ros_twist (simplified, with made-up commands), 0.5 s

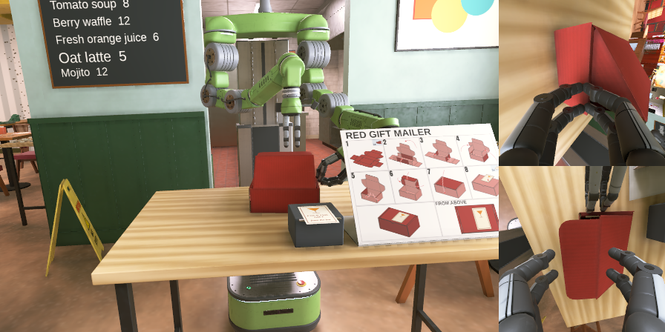R 419 30 204, 7 -1 -100, 98 -21 7, 80, tips 18 -48 147, 18 48 147, -18 48 147, -18 -48 147. L 486 118 83, -16 -76 -63, -14 -62 78, 0, tips 18 7 147, 18 -5 146, -18 -2 144, -18 11 148. Base. Camera 1498 -201 368, -97 7 -22, 8 100 -4

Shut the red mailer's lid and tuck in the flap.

right_twist: {linear: {x: 0.055, y: -0.011, z: -0.049}, angular: {x: 0.02, y: 0.15, z: 0.00}}
right_gripper: {position: 0.058}
right_thumb: {thumb_x: 0.000, thumb_y: 0.026, thumb_z: 0.000}
right_index: {index_x: 0.000, index_y: -0.025, index_z: 0.000}
right_middle: {middle_x: 0.000, middle_y: -0.026, middle_z: 0.001}
right_ring: {ring_x: 0.000, ring_y: 0.023, ring_z: 0.000}
left_twist: {linear: {x: 0.000, y: 0.000, z: 0.000}, angular: {x: 0.00, y: 0.00, z: 0.00}}
left_gripper: {position: 0.000}
left_thumb: {thumb_x: 0.000, thumb_y: 0.000, thumb_z: 0.000}
left_index: {index_x: 0.000, index_y: 0.000, index_z: 0.000}
left_middle: {middle_x: 0.000, middle_y: 0.000, middle_z: 0.000}
left_ring: {ring_x: 0.000, ring_y: 0.000, ring_z: 0.000}
cmd_vel: {linear: {x: 0.000, y: 0.000}, angular: {z: 0.000}}
